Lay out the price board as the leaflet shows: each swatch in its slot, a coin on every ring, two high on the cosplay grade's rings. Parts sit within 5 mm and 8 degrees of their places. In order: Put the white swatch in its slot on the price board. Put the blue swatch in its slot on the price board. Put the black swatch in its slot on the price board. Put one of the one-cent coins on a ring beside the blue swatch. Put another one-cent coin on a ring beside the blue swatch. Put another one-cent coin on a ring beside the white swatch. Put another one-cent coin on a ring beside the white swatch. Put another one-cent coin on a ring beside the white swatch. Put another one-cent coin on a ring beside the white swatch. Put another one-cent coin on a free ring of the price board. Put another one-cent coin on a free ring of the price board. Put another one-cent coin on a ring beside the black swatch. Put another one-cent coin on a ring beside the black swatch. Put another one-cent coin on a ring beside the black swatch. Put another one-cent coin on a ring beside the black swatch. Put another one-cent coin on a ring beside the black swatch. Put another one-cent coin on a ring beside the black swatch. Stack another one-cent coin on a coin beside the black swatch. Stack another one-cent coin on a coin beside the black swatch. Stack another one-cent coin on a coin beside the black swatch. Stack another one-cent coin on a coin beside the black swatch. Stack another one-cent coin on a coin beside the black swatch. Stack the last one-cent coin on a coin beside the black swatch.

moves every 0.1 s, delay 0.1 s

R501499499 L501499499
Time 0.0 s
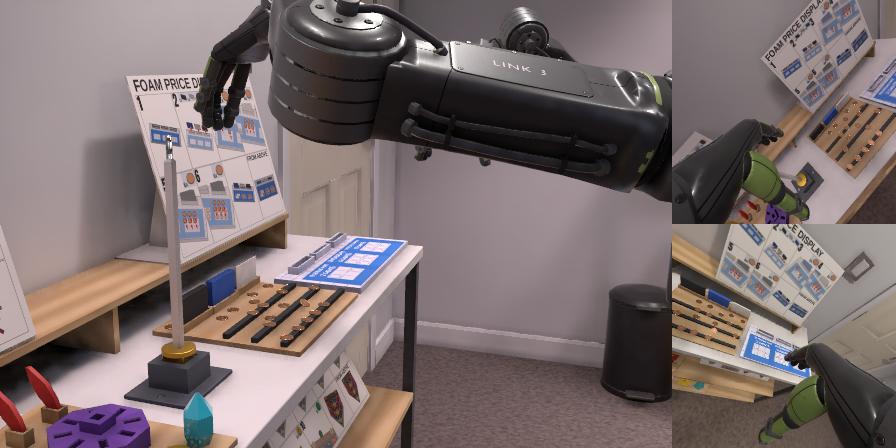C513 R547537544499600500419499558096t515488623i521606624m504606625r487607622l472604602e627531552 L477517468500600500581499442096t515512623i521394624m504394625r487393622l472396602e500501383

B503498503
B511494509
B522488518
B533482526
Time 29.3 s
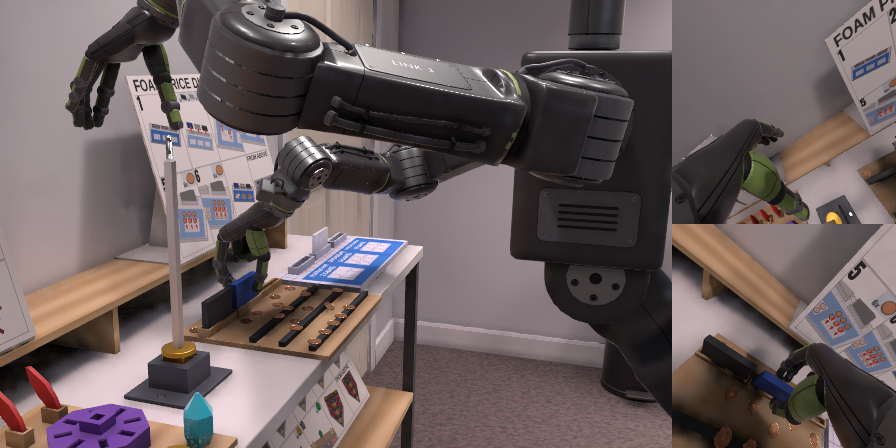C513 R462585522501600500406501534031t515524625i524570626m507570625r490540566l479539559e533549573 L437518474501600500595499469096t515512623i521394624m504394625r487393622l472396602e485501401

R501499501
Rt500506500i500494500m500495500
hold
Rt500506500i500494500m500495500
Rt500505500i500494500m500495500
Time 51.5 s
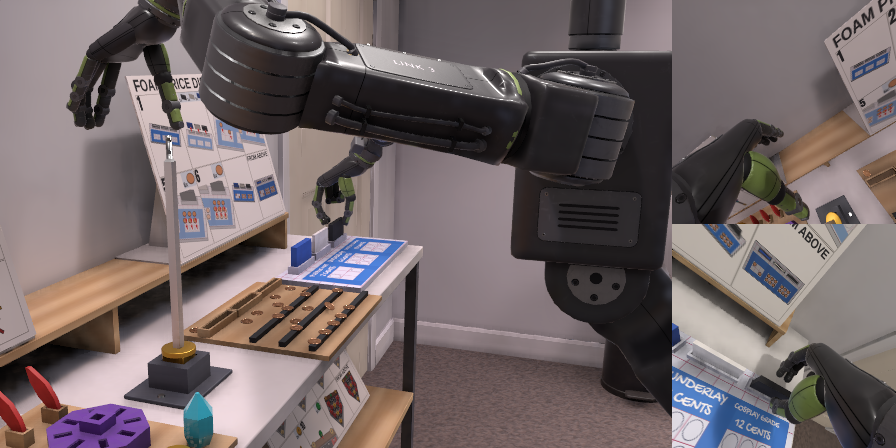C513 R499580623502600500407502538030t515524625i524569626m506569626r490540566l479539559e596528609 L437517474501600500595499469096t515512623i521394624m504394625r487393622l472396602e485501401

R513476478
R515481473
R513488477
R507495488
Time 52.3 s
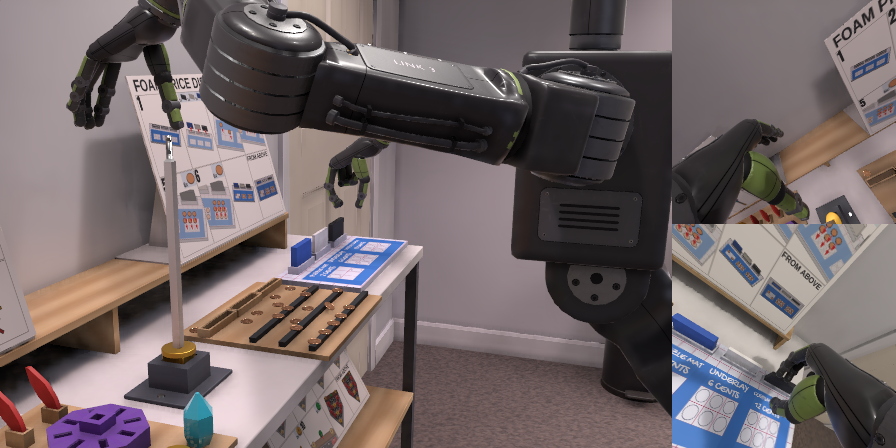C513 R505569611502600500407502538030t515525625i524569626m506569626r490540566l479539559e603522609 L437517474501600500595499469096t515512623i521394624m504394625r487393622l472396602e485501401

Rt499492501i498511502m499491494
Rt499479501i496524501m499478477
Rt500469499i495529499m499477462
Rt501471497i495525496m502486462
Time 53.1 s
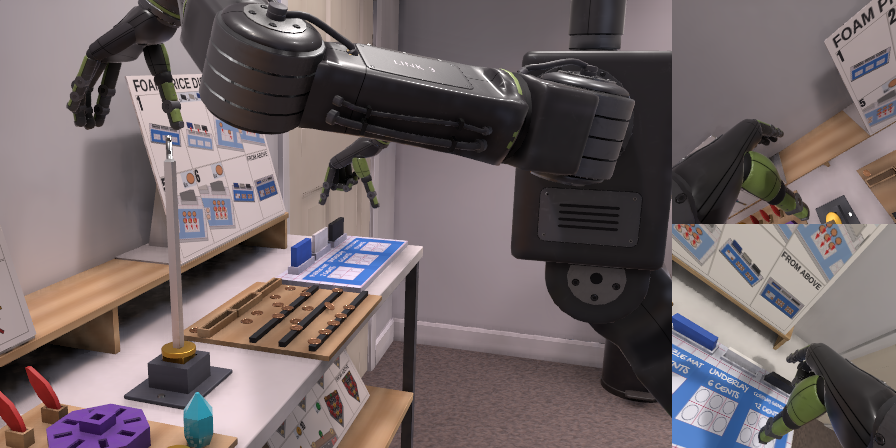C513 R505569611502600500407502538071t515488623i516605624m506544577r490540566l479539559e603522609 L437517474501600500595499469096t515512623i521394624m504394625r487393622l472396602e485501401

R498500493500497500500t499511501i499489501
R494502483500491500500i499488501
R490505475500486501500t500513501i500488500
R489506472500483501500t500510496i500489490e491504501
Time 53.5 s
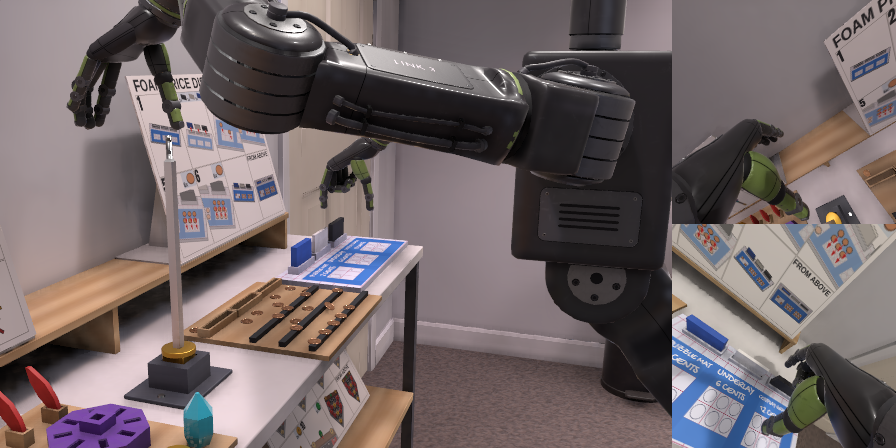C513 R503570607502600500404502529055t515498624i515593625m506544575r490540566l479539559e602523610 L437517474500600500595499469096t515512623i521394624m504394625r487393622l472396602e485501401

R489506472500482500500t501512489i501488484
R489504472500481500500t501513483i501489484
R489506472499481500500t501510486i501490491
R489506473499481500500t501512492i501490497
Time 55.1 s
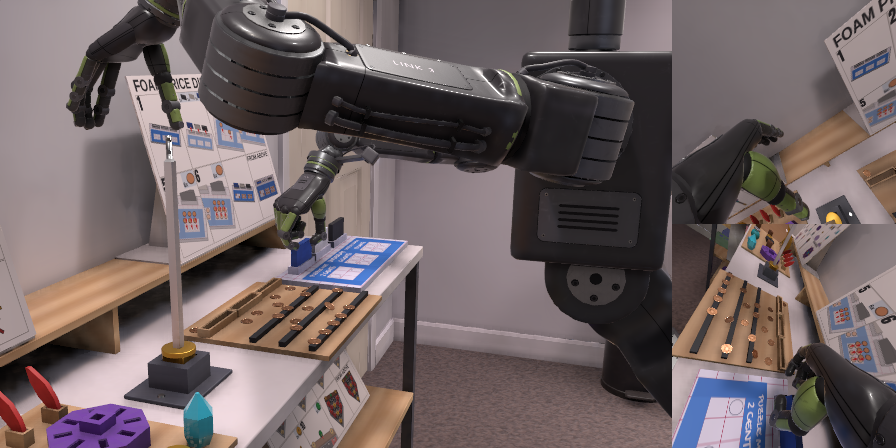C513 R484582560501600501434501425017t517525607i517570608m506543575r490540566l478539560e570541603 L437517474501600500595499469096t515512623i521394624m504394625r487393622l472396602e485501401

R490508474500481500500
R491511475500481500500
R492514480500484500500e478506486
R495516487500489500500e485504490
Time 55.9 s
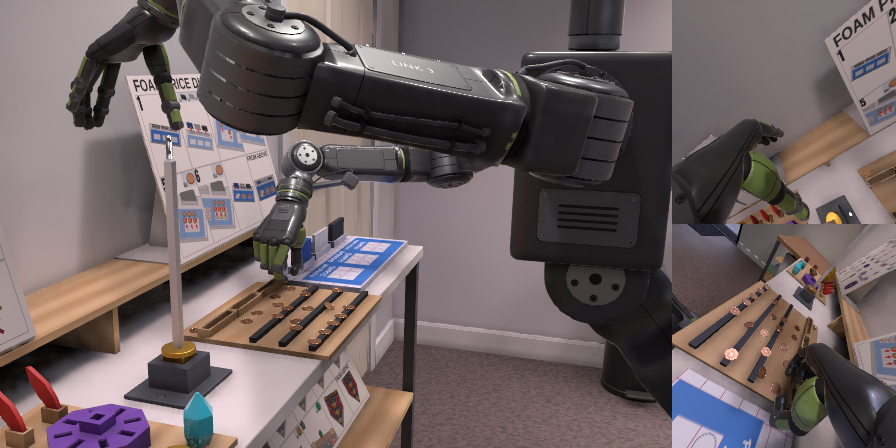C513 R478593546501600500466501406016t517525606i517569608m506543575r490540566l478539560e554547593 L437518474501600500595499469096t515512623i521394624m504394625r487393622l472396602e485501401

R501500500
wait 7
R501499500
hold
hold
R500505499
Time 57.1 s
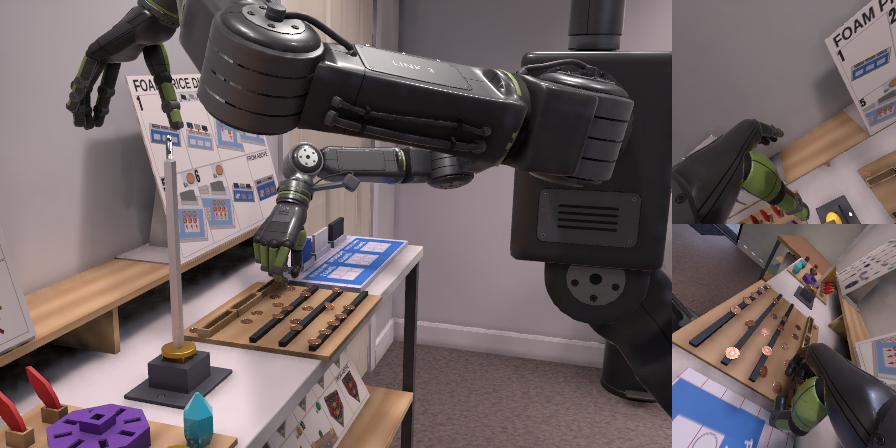C513 R479593546501600500466501406016t517525606i517569608m506543575r490540566l478539560e554547593 L437517474501600500595499469096t515512623i521394624m504394625r487393622l472396602e485501401

R500511499501499499500
R500511498
R500507499500500500500
hold
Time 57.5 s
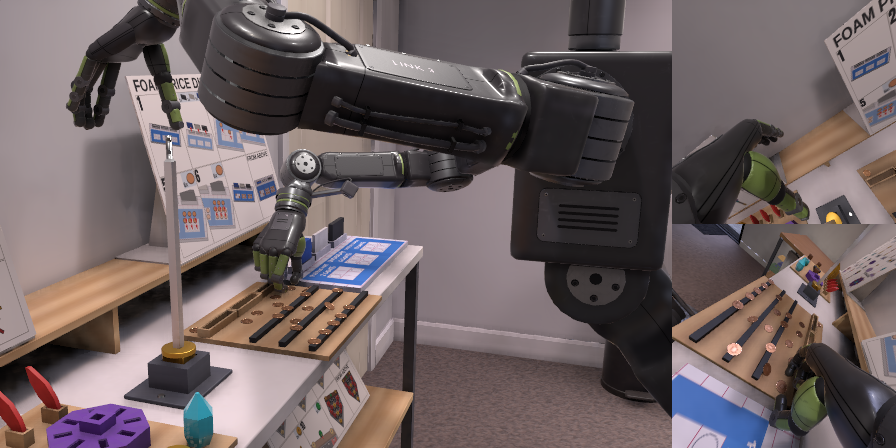C513 R478597546502600501467502406016t517525606i517569607m506543575r490540566l478539560e553548592 L437517474501600500595499469096t515512623i521394624m504394625r487393622l472396602e485501401

Ri499502501
Rt500499501
hold
Ri499502501
Ri499503501
Rt500499501
hold
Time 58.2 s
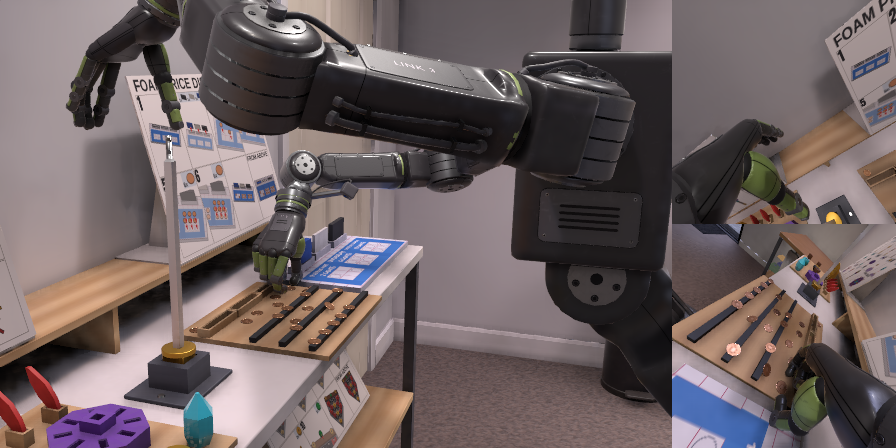C513 R478597546501600501467502406016t517525606i517569607m506543575r490540566l478539560e553548592 L437517474501600500595499469096t515512623i521394624m504394625r487393622l472396602e485501401

hold
R502502501t500504501i500496501
R502501501
Rt500504500
R502501501t500503499i500495500
hold
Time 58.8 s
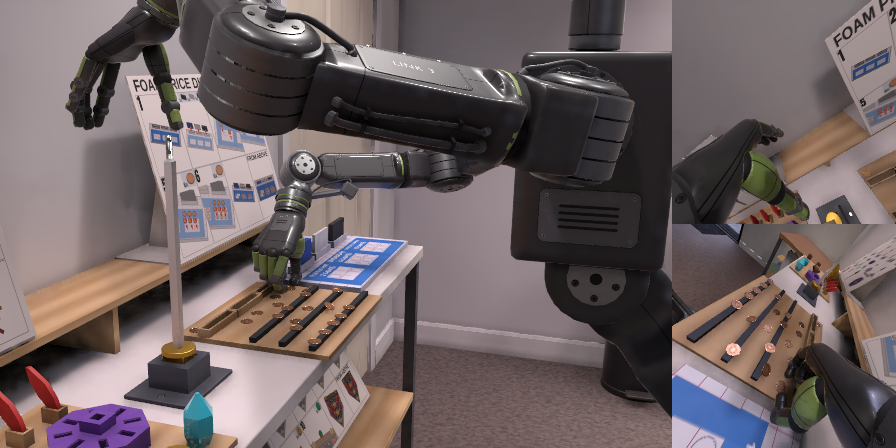C513 R478597546501600501467501406012t517528607i517566607m506543575r490540566l478539560e553548592 L437518474501600500595499469096t515512623i521394624m504394625r487393622l472396602e485501401

Rt500498500i501495500
Rt500497500i500496500
Rt500497500i500496500
Ri500496500
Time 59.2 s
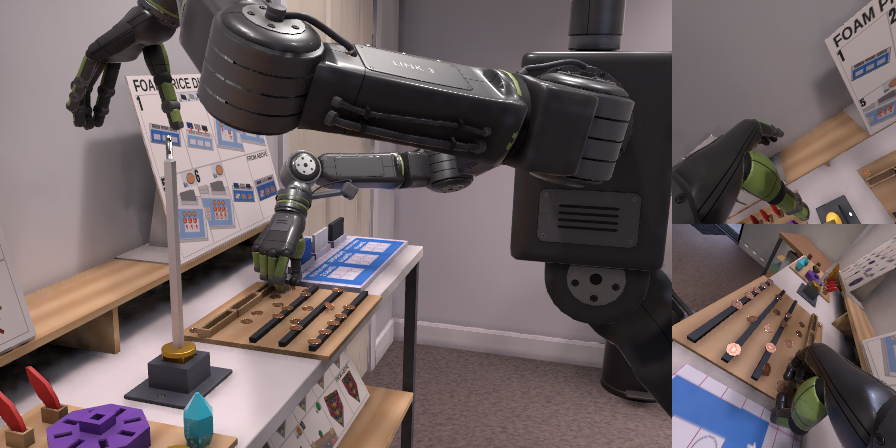C513 R478597546501600501467501406010t517527606i518561607m506543574r490540566l478539560e554549592 L437517474501600500595499469096t515512623i521394624m504394625r487393622l472396602e485501401

Ri500496501
Ri500496501
Ri500496500
R502497502i501495500
R502493502501501500500i501495500
R503485502500504500500i500495500
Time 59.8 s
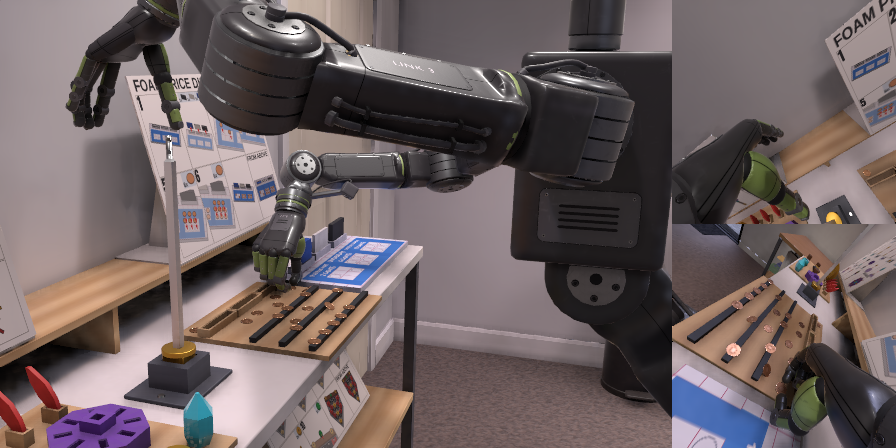C513 R478597546501600501467501406008t517526606i519556608m506543574r490540566l478539560e554548592 L437517474501600500595499469096t515512623i521394624m504394625r487393622l472396602e485501401

R507480504500508500500t500503500i500499499m500500499l501500499
R514481511500512501500t500504500i500498499m500501500l501500500
R522486517500515501500t500505500i500499500
R526491521500517500500t500505500
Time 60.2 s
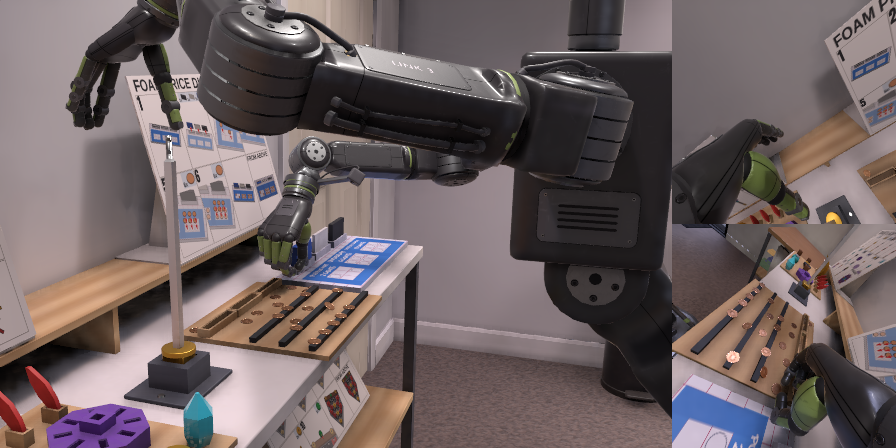C513 R481590549501600501456502410004t517529606i519552607m506543574r490540566l479539560e559546596 L437518474501600500595499469096t515512623i521394624m504394625r487393622l472396602e485501401

R527495522500517500500t500505500
R527498522500517500500t500505500i500499500
R527498522500518500500t500505500
R527498522500518500500t500505500
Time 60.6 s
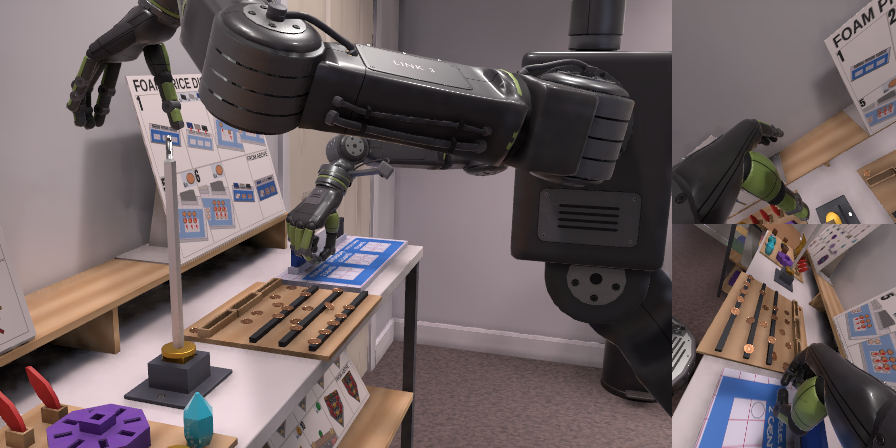C513 R492588559500600501435501424000t517535606i519552608m506544574r490540566l479539560e576542604 L437517474501600500595499469096t515512623i521394624m504394625r487393622l472396602e485501401

R526498522500517500500t500505500
R526501522500517500500t500505500
R525505520500516500500t500502500
R518510514500512500500t501502498i501497498m500500499r500500499l500500499
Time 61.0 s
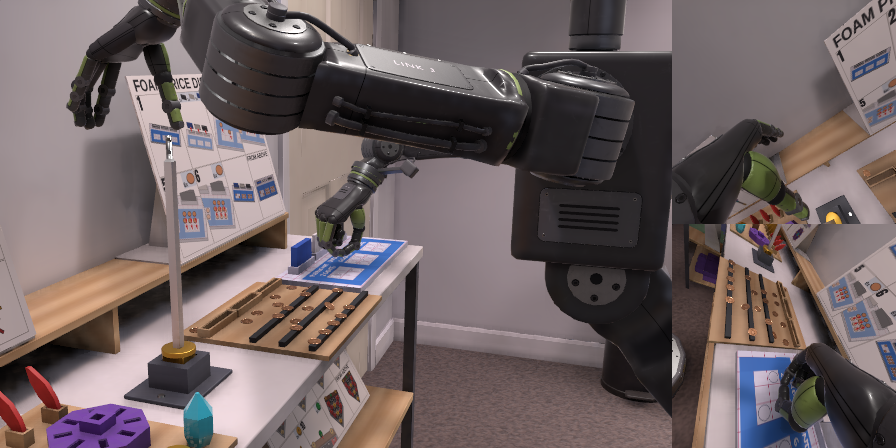C513 R503588569500600501417501444000t517540607i519552608m506544574r490540566l479539560e593534608 L437517474501600500595499469096t515512623i521394624m504394625r487393622l472396602e485501401

R511514507500508500500t501504497i501495497m500500497r500500497l500500497
R505513503501504500500t501504497
R502509501501502500500m500500497r500500497l501500497
Rm500500497r500500497l501501497
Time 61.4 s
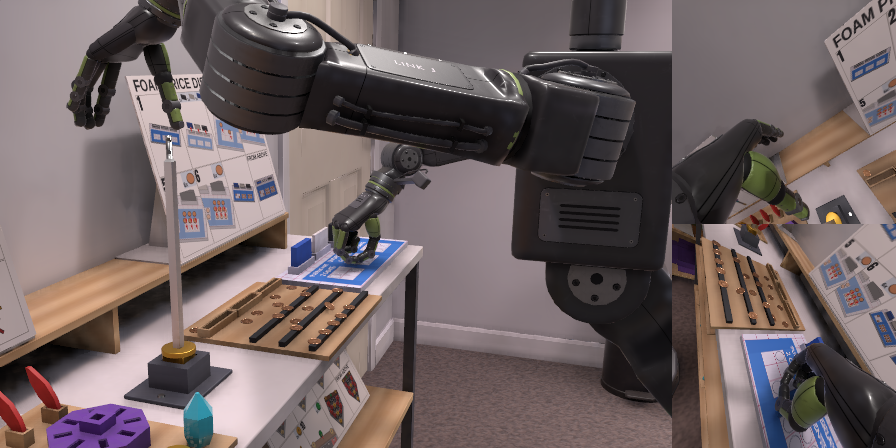C513 R509593573500600501410501456000t517540606i519551608m506544572r490540564l479539557e600531609 L437517474501600500595499469096t515512623i521394624m504394625r487393622l472396602e485501401

Rm500500497r500500497
Rm500500497r500500497l500500498
R500499499m500500497r500501497l500500498
R500499499m500500497l500501498
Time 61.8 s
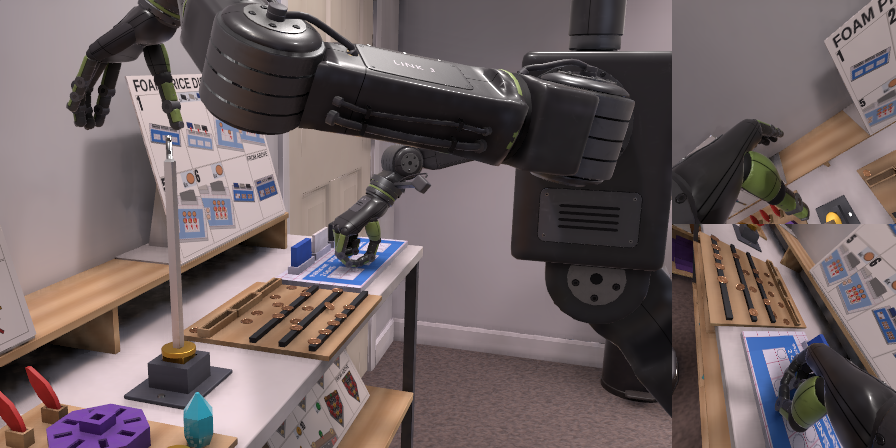C513 R509594573500600501410501457000t517540606i519551608m507544569r490540560l479540554e600531609 L437517474501600500595499469096t515512623i521394624m504394625r487393622l472396602e485501401

Rm500500497
Rr499501499l500501499
Rr499501499
Rr499501499
hold
R501498499t501503498r500501500
R501495499t501499500i500502499m500500502r500500502l500500501
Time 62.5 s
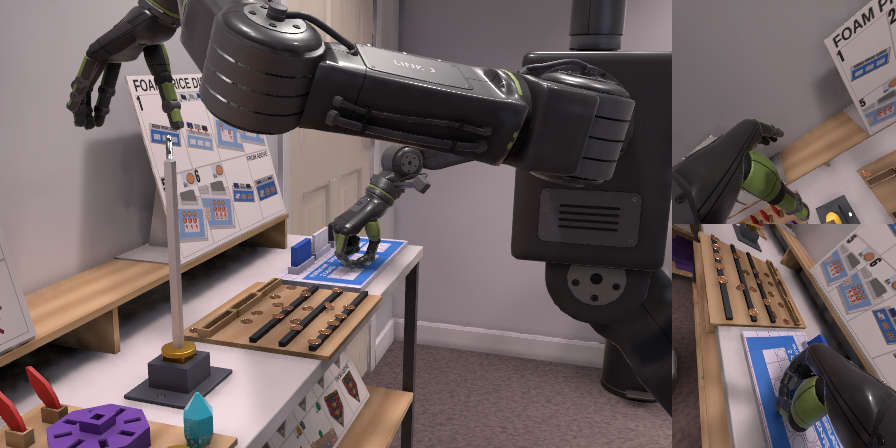C513 R509594573500600501410501456000t517540606i519551608m507544565r490542557l479541552e599531609 L437517474501600500595499469096t515512623i521394624m504394625r487393622l472396602e485501401

R500490499500499500500t500491501i499512500m500501504r501498503
R498485497500496500500t500488499i498518500m500499504r500500505l500499504
R495481493500492500500t499486501m500499507r500499504
R485483482500488500500i499509500m500499506
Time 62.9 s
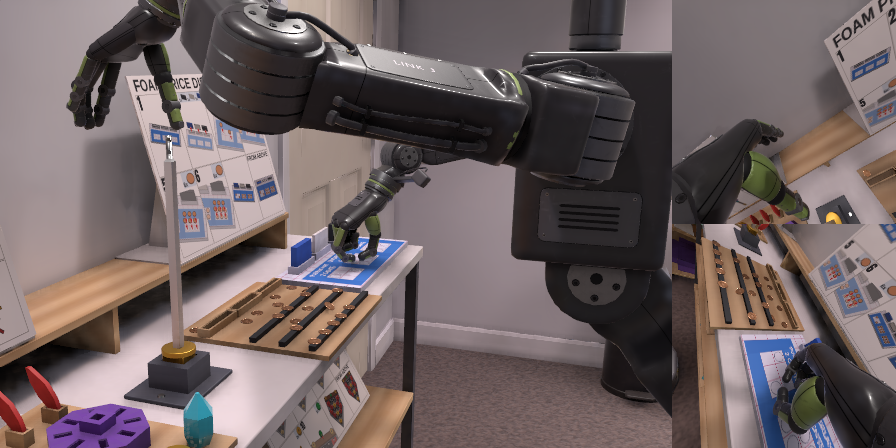C513 R508591573500600501411501454005t517533606i518561607m507545568r490541560l478541554e599530609 L437517474501600500595499469096t515512623i521394624m504394625r487393622l472396602e485501401

R474489472500485499500t499496500i499503500r500500502l500500502e461519497
R469495467500483499500r500500502e453521494
R468498466500482500500r500500502l500500502
R469500466500482500500r500500502
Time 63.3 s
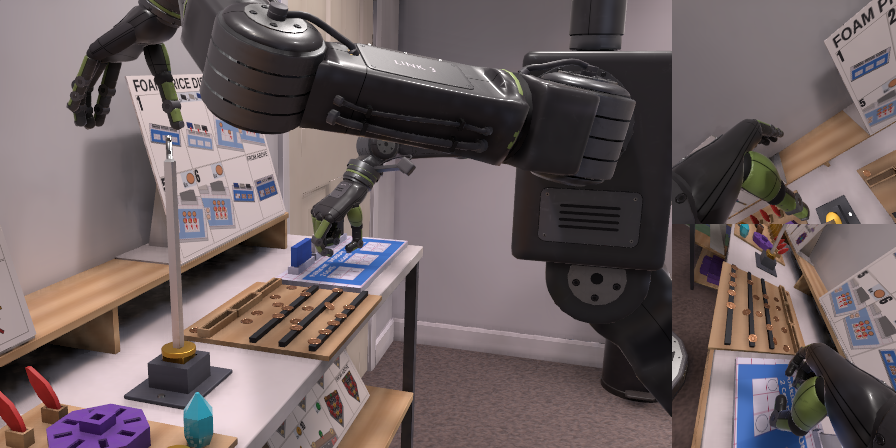C513 R499586563501600501423502436017t517525606i517569607m507543574r490541564l478540557e585537607 L437517474500600500595499469096t515512623i521394624m504394625r487393622l472396602e485501401

R469500465500483500500
R469500466500483500500r500500501l501500501
R469501466499483500500
R470504467499483500500l501499501
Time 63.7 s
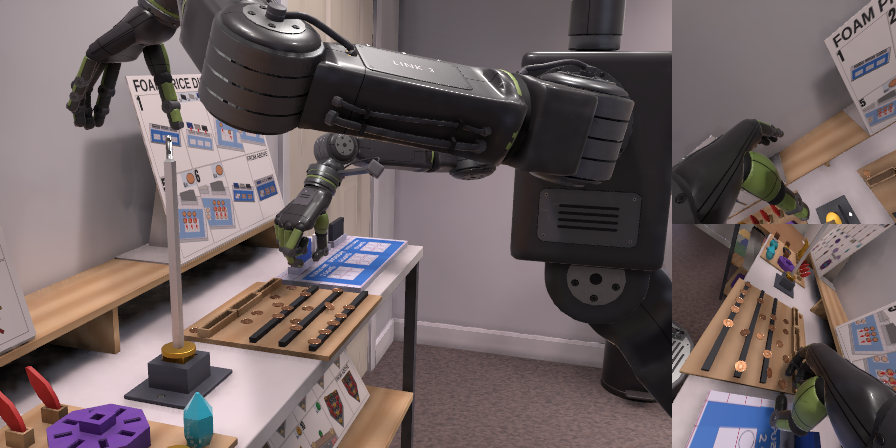C513 R485587548501600501442502418017t516525606i517569607m507544574r490541566l478540559e564544599 L437517474501600500595499469096t515512623i521394624m504394625r487393622l472396602e485501401

R472507469500483501500
R481512479500487501500
R491515489500492500500
R498513496
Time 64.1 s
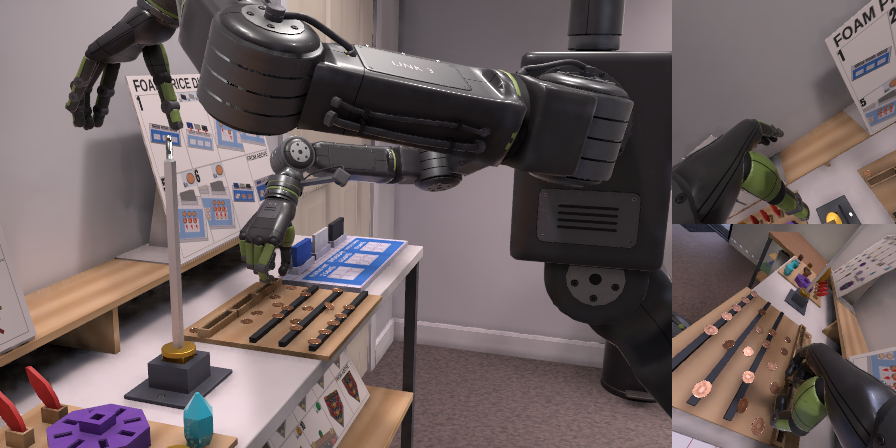C513 R473590535501600501464501407017t516525606i517569607m507544574r490540566l479539560e547548588 L436518474501600500595499469096t515512623i521394624m504394625r487393622l472396602e485501401

R500508499500499501500
R500504500
hold
R501499500
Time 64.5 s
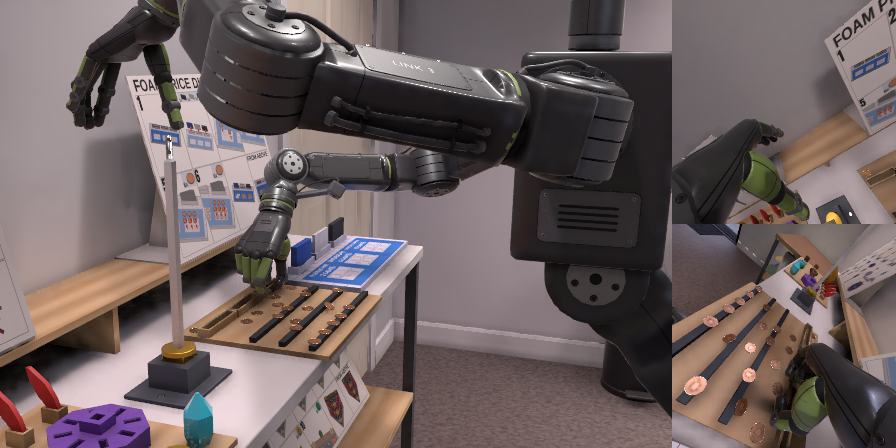C513 R472595534501600501467501406017t516525606i517569607m507544574r490540566l479539560e546550586 L437517474501600500595499469096t515512623i521394624m504394625r487393622l472396602e485501401

hold
hold
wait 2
R502502501
R502506502
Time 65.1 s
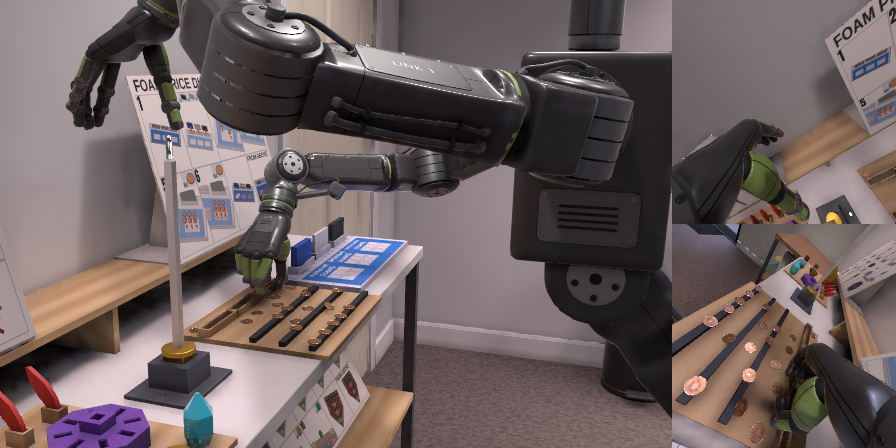C513 R472595534501600501467501406017t516525606i517569607m507544574r490540566l479539560e546550586 L437517474501600500595499469096t515512623i521394624m504394625r487393622l472396602e485501401

R502507502
R501506501
R501503500
hold
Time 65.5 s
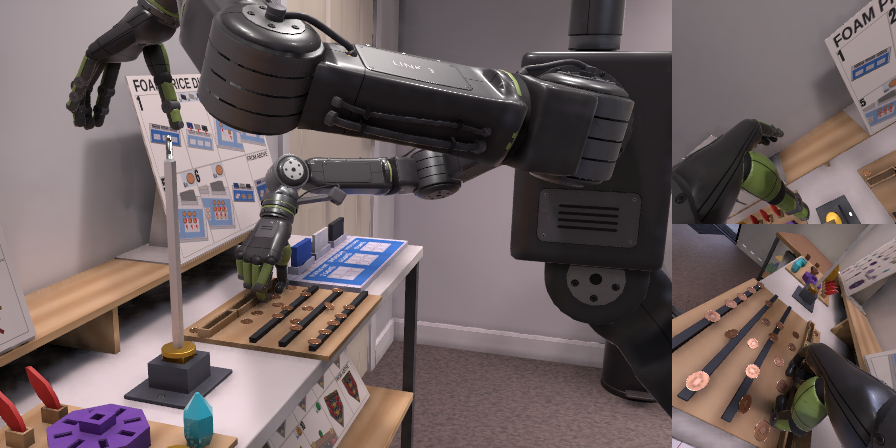C513 R473597535501600501467501406016t516525606i517569607m507544574r490540566l479539560e547551586 L437517474501600500595499469096t515512623i521394624m504394625r487393622l472396602e485501401

Rt501500501
Ri500501502
Rt501499501
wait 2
Rt501505500i500496501
R502501501
Ri500496501
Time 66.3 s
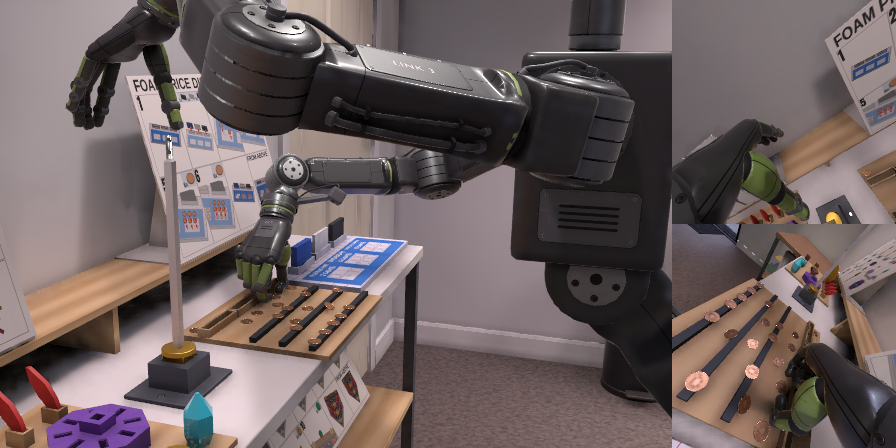C513 R473597535501600501467501406014t517526606i517568607m507544574r490540566l479539560e547551586 L437518474501600500595499469096t515512623i521394624m504394625r487393622l472396602e485501401

Ri500495501
Rt500501500
Rt500497500i501495500
R502502501i501495500
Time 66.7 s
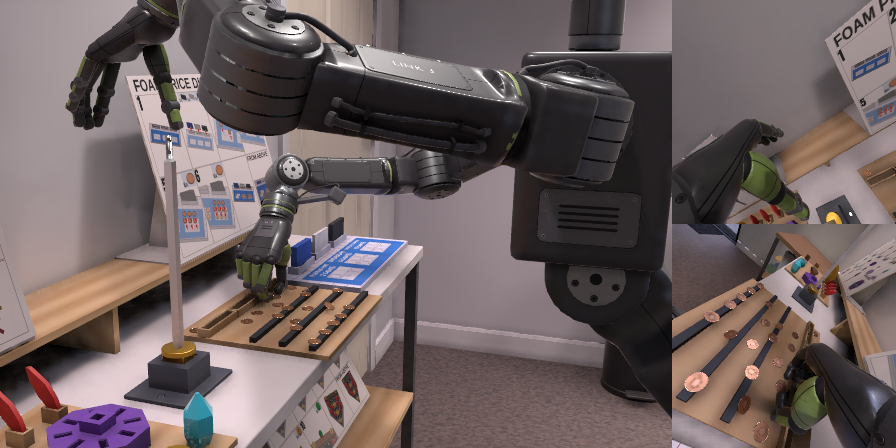C513 R473597534501600501467501406008t518530606i518563608m507544574r490540566l479539560e547551586 L437518474501600500595499469096t515512623i521394624m504394625r487393622l472396602e485501401

Ri501495500
Ri500496500
Ri500496501
Ri500496501
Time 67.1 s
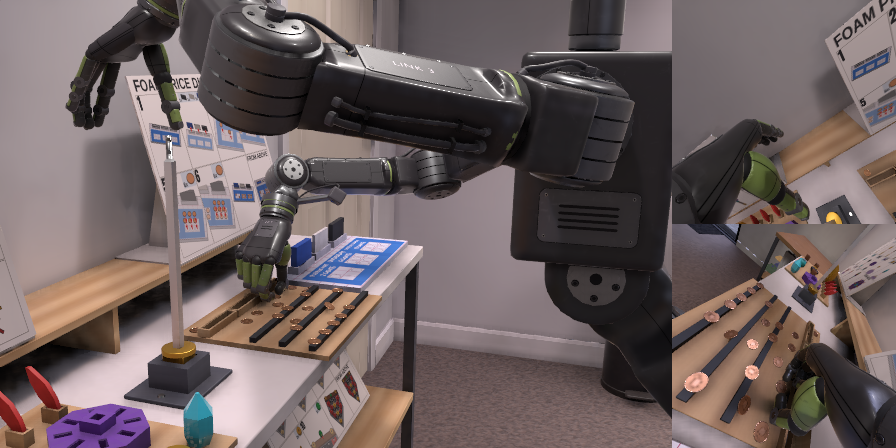C513 R473597534501600501467501406009t518527606i518559607m507544574r490540566l479539560e547551586 L437517474501600500595499469096t515512623i521394624m504394625r487393622l472396602e485501401

R502501501i500496501
R502498502i501495500
R503494502500501500500i501495500
R504486503500504500500t499502500i500499499e503492507
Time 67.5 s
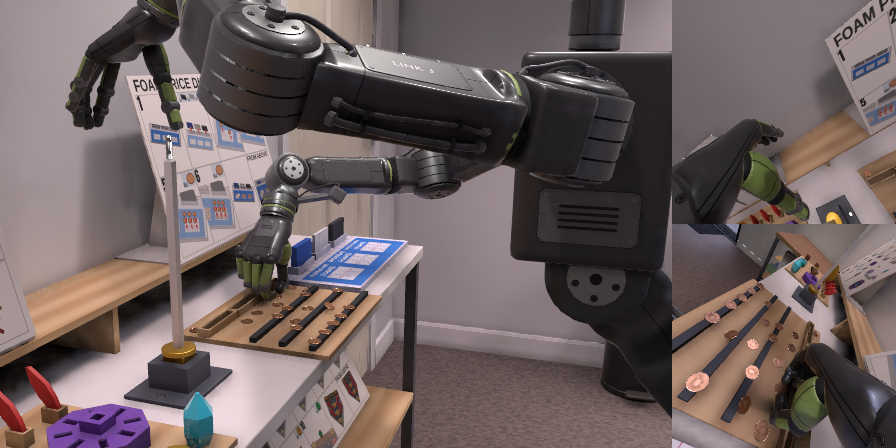C513 R473597535501600501466501406008t518526607i519555609m507544574r490540566l479539560e547550586 L437518474501600500595499469096t515512623i521394624m504394625r487393622l472396602e485501401

R507480506500507500500t500505498i501497497m500500498r500500498l500500498
R516481516500512500500m500500497r500500497
R526486525500516500500t500503499i500497498m500500497l501500497
R531492531500517500500t500501500i500498500m500500497r500500497
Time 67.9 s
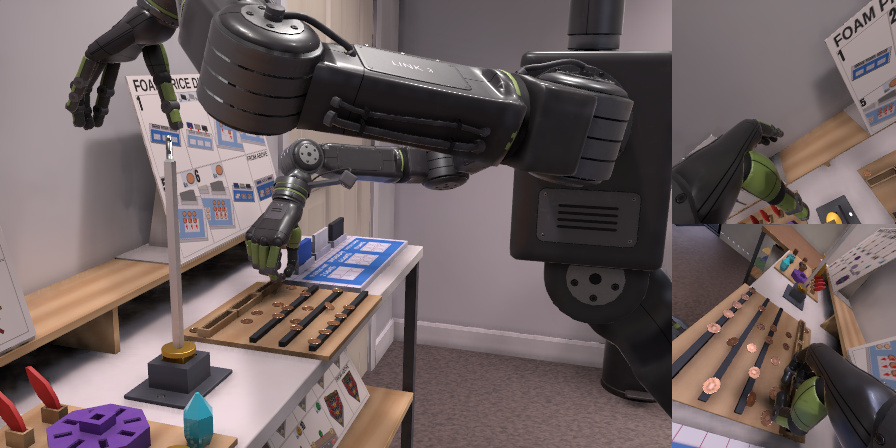C513 R478590540501600501454501411003t518530605i520553607m507544572r490540564l479539558e552547591 L437518474501600500595499469096t515512623i521394624m504394625r487393622l472396602e485501401

R532496532500517500500t500501500i500498500m500500497r500500497l500501498
R532498532500517500500t500504501i500498501m499500504r500500503l500500503
R532498532500517500500
R532497532501518500500t500504501
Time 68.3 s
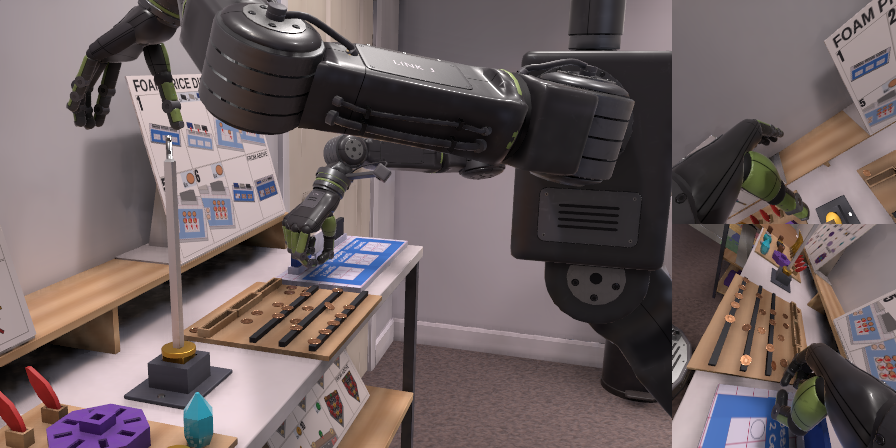C513 R491588554501600501432501426000t518532606i519551607m506543572r490540564l479539558e571544602 L437517474501600500595499469096t515512623i521394624m504394625r487393622l472396602e485501401

R532498532501518500500t500505500l500500501
R532501531500517500500t500505500
R530505529500516500500t500505500
R520511520500513500500t500505500
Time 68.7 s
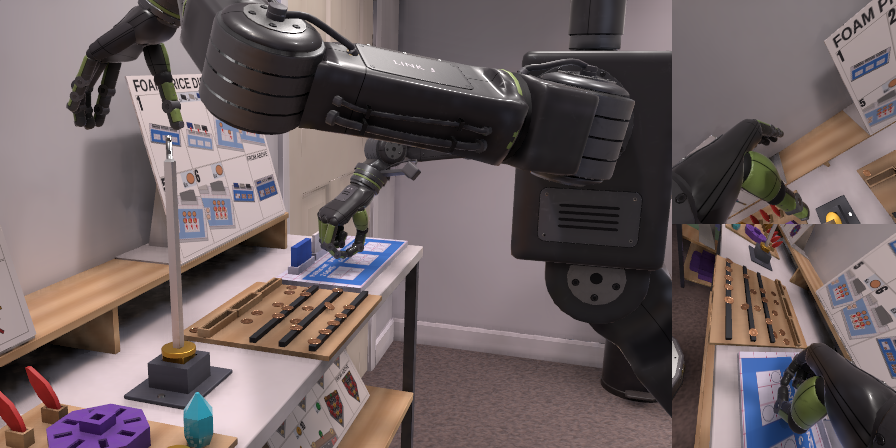C513 R504588568500600501415501447000t518538607i519551608m506543574r490540566l479539560e592535608 L437517474501600500595499469096t515512623i521394624m504394625r487393622l472396602e485501401

R511514510500508500500t500505500
R504513503500504500500t500502498i500497498m500500499
R501509500t501504497i501495497m500500497r500500497l500500498
R501504499l501500497
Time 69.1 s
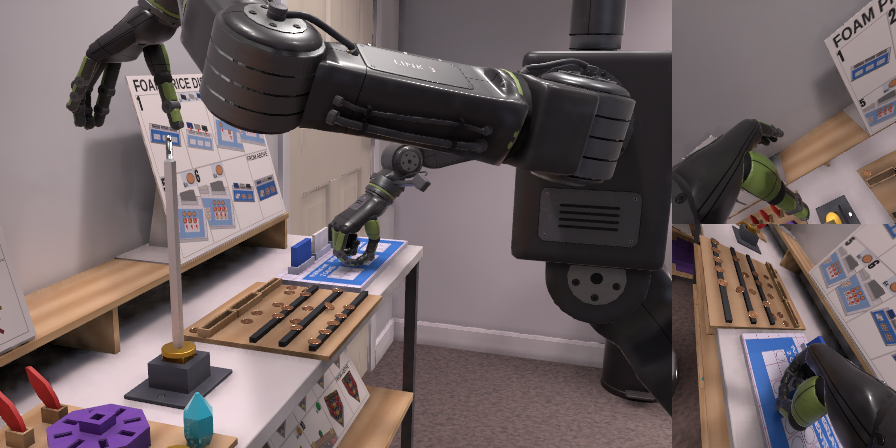C513 R508594573500600501410500457000t517540607i519552608m506543574r490540566l479539559e599531609 L437517474501600500595499469096t515512623i521394624m504394625r487393622l472396602e485501401

Rm500500497r500500497
Rm500500497r500500497l501501497
Rt500504498m500500497r500500497
Rm500500497r500500497l500500498
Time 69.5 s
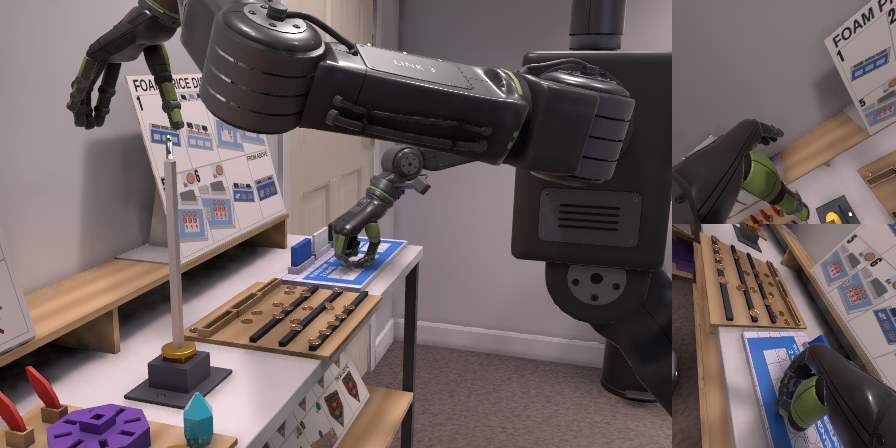C513 R509595573500600501410500456000t518540606i519551608m506543570r490540562l479539556e599532608 L437517474501600500595499469096t515512623i521394624m504394625r487393622l472396602e485501401

Rm500500497r500500497l500500498
Rm500500497r500501498
Rr500501498l500501498
Rm500501498
Rr499501499l500501499
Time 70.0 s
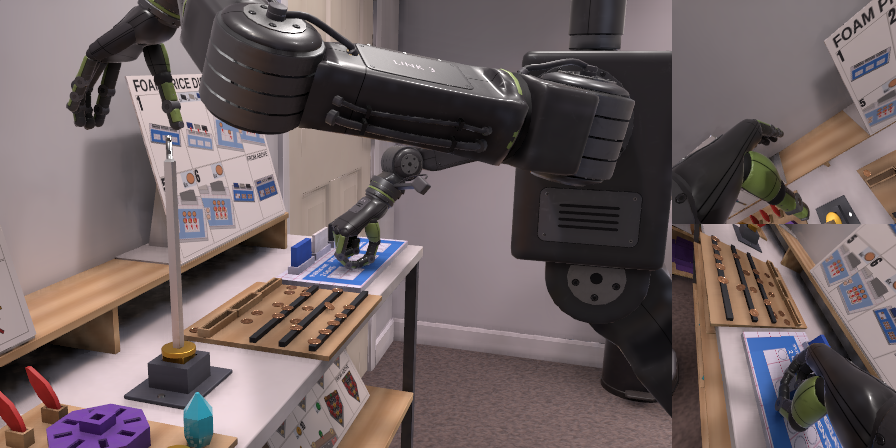C513 R509595573500600501410501456000t517540606i519551608m506544566r490541558l479540553e599532608 L437517474501600500595499469096t515512623i521394624m504394625r487393622l472396602e485501401

Rt501503498
R500495499t500499499i500502499m500500502r500500501l500500501
R500490499500499500500t500491500i499512500m500499505r500500502l501498503
R499484497500496500500t500486501i498518500m500497506r500500505l500499504
R496481492500493500500t500487501i498516501m500499507r500499504
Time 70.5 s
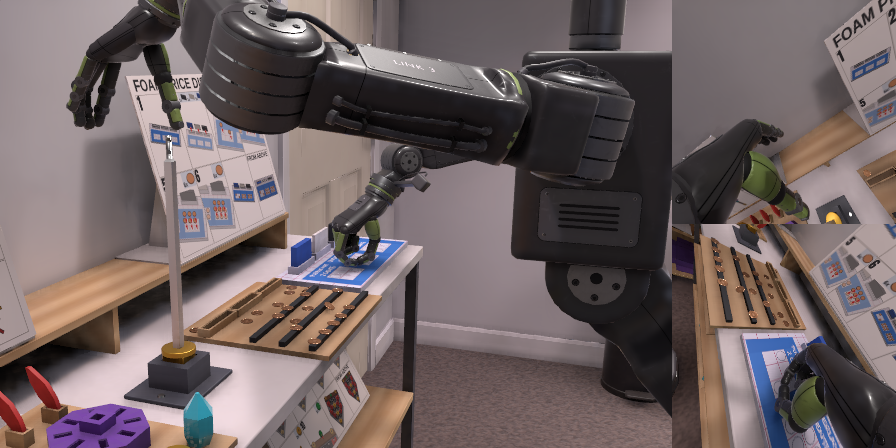C513 R508593573500600501410500456000t517538606i519554607m506544567r490541559l479540553e599531609 L437517474501600500595499469096t515512623i521394624m504394625r487393622l472396602e485501401

R485484479500488500500t500491500l500500502e476511499
R475490466500484500500m500501503r500500502l500500502e461519497
R471496459500483499500r500500502
R471499458500483499500r500500502l500500502
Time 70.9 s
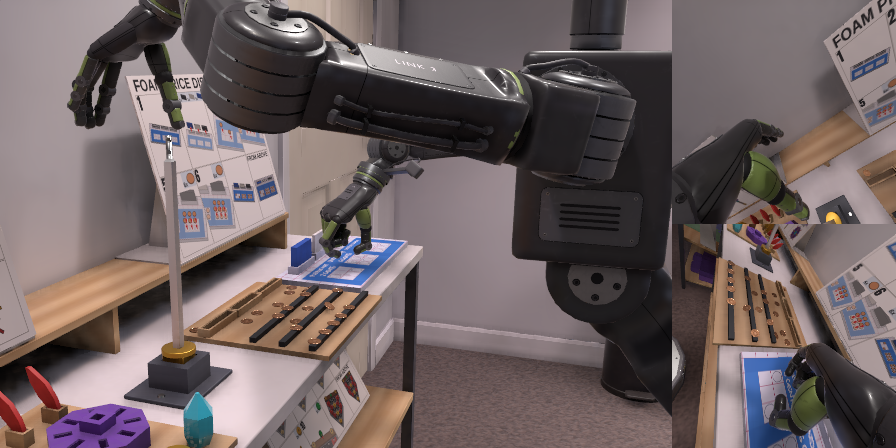C513 R502587565500600501419500441017t517524606i517570608m506543574r490540563l478539557e590535608 L437517474500600500595499469096t515512623i521394624m504394625r487393622l472396602e485501401

R471501458500482500500r500500502
R471501458500482501500r500500502l501500501
R471501458500483501500l501500501
R471502458500483500500
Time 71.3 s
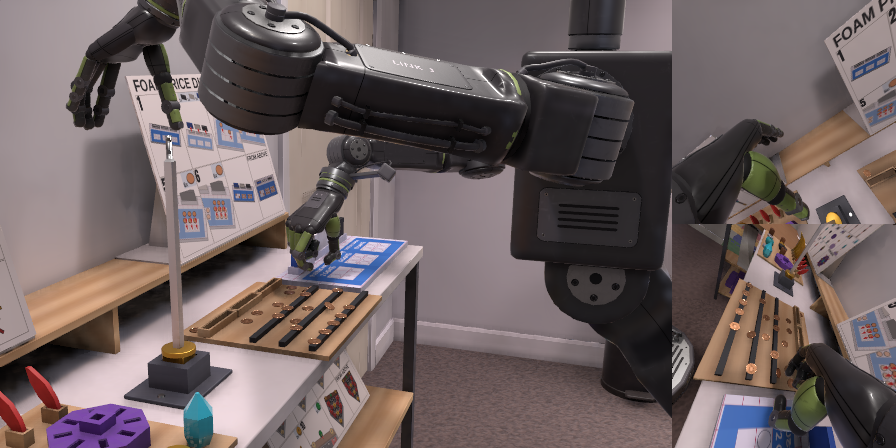C513 R490588546501600501437501422017t517524606i517570608m506543574r490541565l478539559e569544601 L437518474501600500595499469096t515512623i521394624m504394625r487393622l472396602e485501401

R471505459500483500500
R473508462500484500500
R482512474500487501500
R492515487500492501500
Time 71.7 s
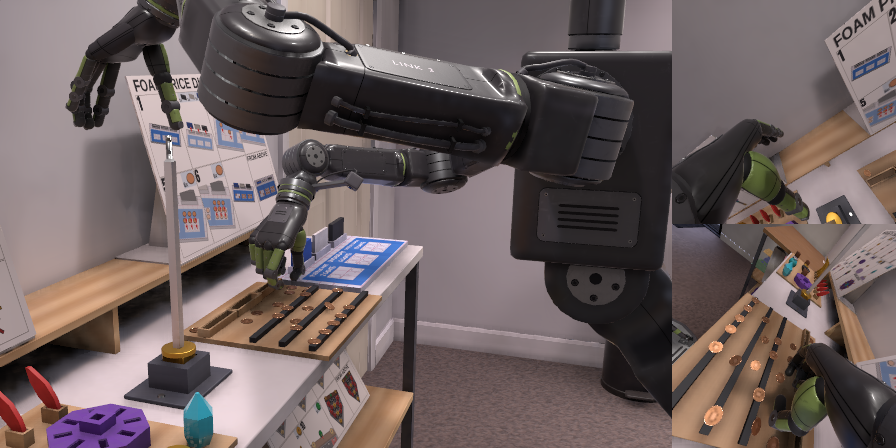C513 R477590529502600501459502409017t517524606i517570608m506543574r490541566l479539559e548549588 L437518474501600500595499469096t515512623i521394624m504394625r487393622l472396602e485501401

R498513496499496501500
R501508499
R501504500
R501501500500500500500
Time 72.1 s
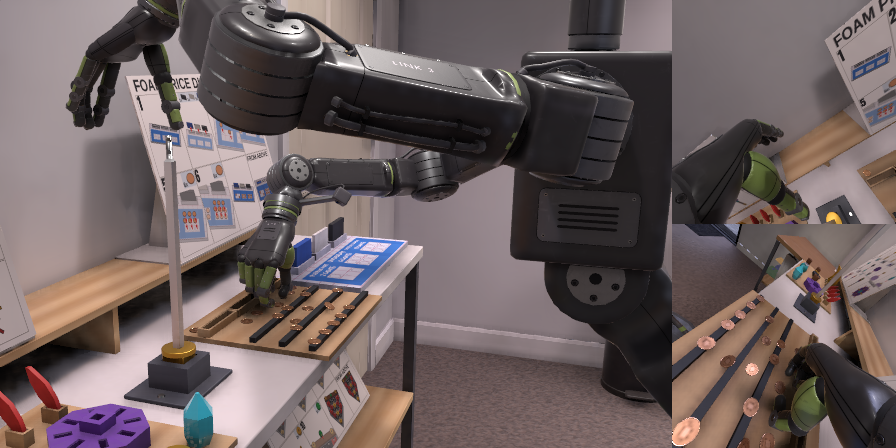C513 R475596525501600501467501406017t517524606i517570608m506543574r490541566l479539559e545552584 L437517474501600500595499469096t515512623i521394624m504394625r487393622l472396602e485501401

hold
hold
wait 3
R501500501501500500500
R501502501501500501500
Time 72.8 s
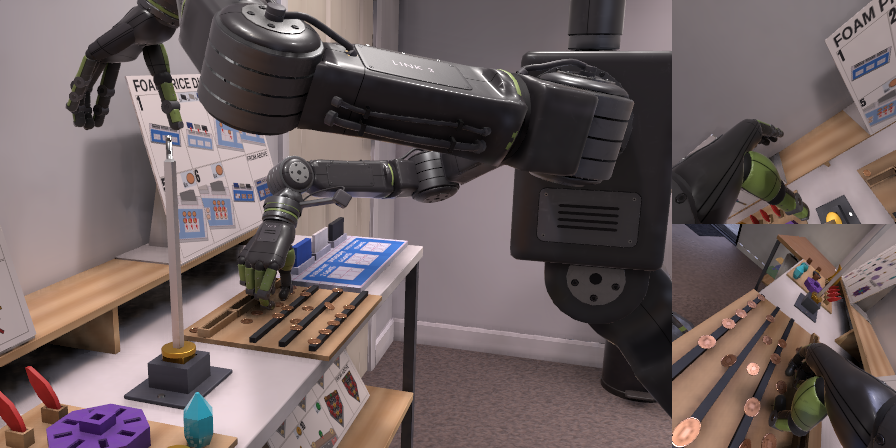C513 R475597525501600501467501406017t517524606i517570608m506543574r490541566l479539559e545552584 L437517474501600500595499469096t515512623i521394624m504394625r487393622l472396602e485501401

hold
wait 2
Rt500505500i500495500
hold
hold
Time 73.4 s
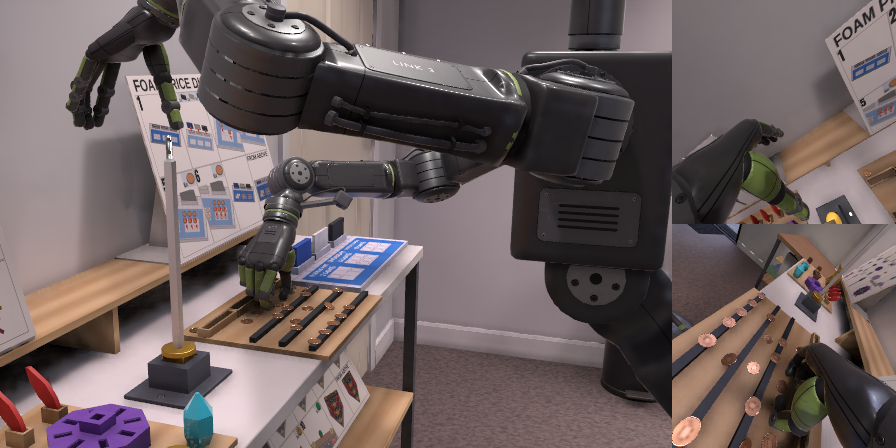C513 R475597525500600501467501406016t517525606i517569607m506543574r490541566l479539559e546552584 L437517474501600500595499469096t515512623i521394624m504394625r487393622l472396602e485501401

Rt500502500i500496501
Ri500496501
Rt500497500i501496501
Ri501495500
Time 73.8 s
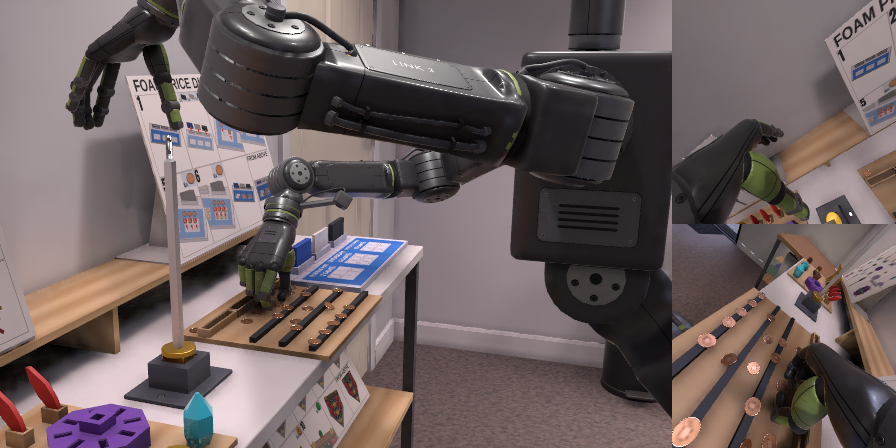C513 R475597525500600501467501406009t517529606i518564608m506543574r490541566l479539559e545552584 L437517474501600500595499469096t515512623i521394624m504394625r487393622l472396602e485501401

R501501501i501495500
Ri500495500
Ri500495500
Ri500495500
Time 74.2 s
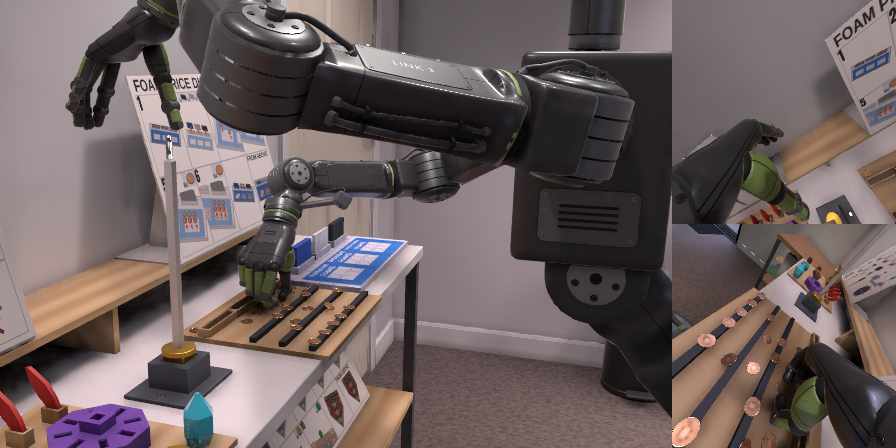C513 R475597525500600501467501406010t517526606i519559608m506543574r490541566l479539559e545552584 L437517474501600500595499469096t515512623i521394624m504394625r487393622l472396602e485501401

Ri501495500
Ri501496500
Ri500500501
Rt500503499i500499499m500500499r500500499l500500499
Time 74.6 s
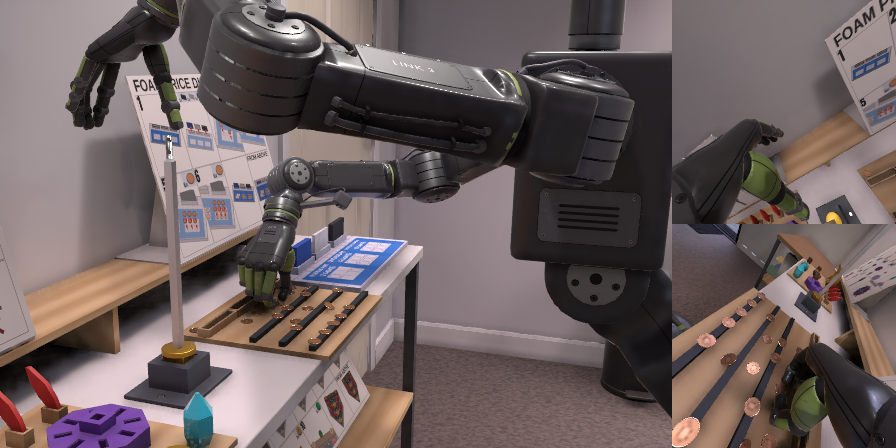C513 R475597525500600501467501406008t518526607i519555608m506543574r490541566l479539559e545552584 L437518474501600500595499469096t515512623i521394624m504394625r487393622l472396602e485501401

R501500500t500505498i500497498m500500497r500500497l500500497
hold
Rm500500497r500500497
Rm500500497r500500497l501501498
